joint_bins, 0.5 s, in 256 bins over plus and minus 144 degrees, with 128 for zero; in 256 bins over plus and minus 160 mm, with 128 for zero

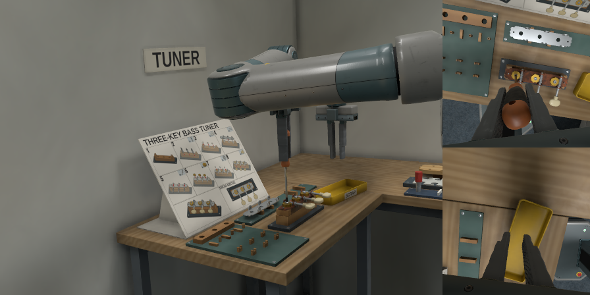R joints 77 73 -83 122 -96 87 -33, 472 -411 128, -1 0 -100, -99 15 1, 22. L joints 84 9 -80 101 86 -100 101, 525 -60 199, 0 0 -100, 17 -99 0, 33. Torso joints 788. Base. Camera 67 1153 475, 47 -86 -19, -88 -46 -6

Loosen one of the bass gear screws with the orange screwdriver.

128 128 128 128 128 128 128 44 128 128 129 128 128 127 171 46 128 128 128 128
